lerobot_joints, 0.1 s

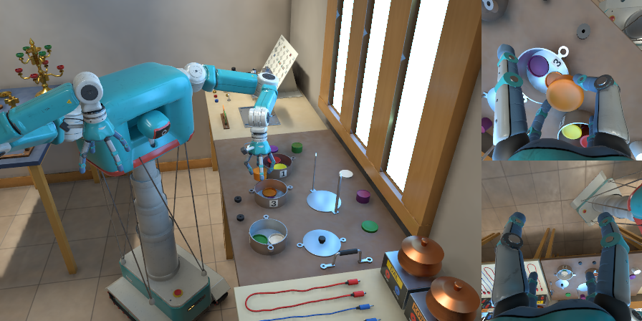R joints 91 86 -50 123 123 -107 -24, 315 -302 1162, 0 0 -100, 0 100 0, 126, tips 0 -73 123, 72 0 123, 0 72 123, -72 0 123. L joints 52 64 -55 119 -107 77 -73, 429 244 883, 17 -17 -97, -71 -70 0, 49, tips 0 32 123, 85 0 118, 0 -31 122, -82 0 119. Torso joints 438. Base. Camera 1259 -746 1761, -58 61 -54, 74 67 -3
{"right_j1.pos": 91.3, "right_j2.pos": 85.9, "right_j3.pos": -49.6, "right_j4.pos": 123.5, "right_j5.pos": 123.3, "right_j6.pos": -106.9, "right_j7.pos": -23.8, "right_grip.pos": 100, "right_thumb_x.pos": 0.0, "right_thumb_y.pos": -72.6, "right_thumb_z.pos": 123.2, "right_index_x.pos": 72.4, "right_index_y.pos": 0.0, "right_index_z.pos": 123.3, "right_middle_x.pos": 0.0, "right_middle_y.pos": 72.4, "right_middle_z.pos": 123.3, "right_ring_x.pos": -72.4, "right_ring_y.pos": 0.0, "right_ring_z.pos": 123.3, "left_j1.pos": 51.7, "left_j2.pos": 64.2, "left_j3.pos": -54.7, "left_j4.pos": 118.5, "left_j5.pos": -107.4, "left_j6.pos": 76.7, "left_j7.pos": -73.0, "left_grip.pos": 39, "left_thumb_x.pos": 0.0, "left_thumb_y.pos": 31.7, "left_thumb_z.pos": 122.8, "left_index_x.pos": 85.0, "left_index_y.pos": 0.0, "left_index_z.pos": 117.6, "left_middle_x.pos": 0.0, "left_middle_y.pos": -31.1, "left_middle_z.pos": 122.5, "left_ring_x.pos": -81.7, "left_ring_y.pos": 0.0, "left_ring_z.pos": 119.2, "t1.pos": 438.1, "forward.pos": 0.0, "left.pos": 0.0, "turn_left.pos": 0.0}

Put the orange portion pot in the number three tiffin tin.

{"right_j1.pos": 91.3, "right_j2.pos": 85.9, "right_j3.pos": -49.6, "right_j4.pos": 123.5, "right_j5.pos": 123.3, "right_j6.pos": -106.9, "right_j7.pos": -23.7, "right_grip.pos": 100, "right_thumb_x.pos": 0.0, "right_thumb_y.pos": -72.5, "right_thumb_z.pos": 123.2, "right_index_x.pos": 72.3, "right_index_y.pos": 0.0, "right_index_z.pos": 123.3, "right_middle_x.pos": 0.0, "right_middle_y.pos": 72.3, "right_middle_z.pos": 123.3, "right_ring_x.pos": -72.3, "right_ring_y.pos": 0.0, "right_ring_z.pos": 123.3, "left_j1.pos": 52.6, "left_j2.pos": 62.5, "left_j3.pos": -54.7, "left_j4.pos": 111.6, "left_j5.pos": -107.4, "left_j6.pos": 75.8, "left_j7.pos": -75.0, "left_grip.pos": 27, "left_thumb_x.pos": 0.0, "left_thumb_y.pos": 18.1, "left_thumb_z.pos": 118.3, "left_index_x.pos": 85.6, "left_index_y.pos": 0.0, "left_index_z.pos": 117.2, "left_middle_x.pos": 0.0, "left_middle_y.pos": -11.2, "left_middle_z.pos": 115.5, "left_ring_x.pos": -78.7, "left_ring_y.pos": 0.0, "left_ring_z.pos": 120.6, "t1.pos": 438.1, "forward.pos": 0.0, "left.pos": 0.0, "turn_left.pos": 0.0}
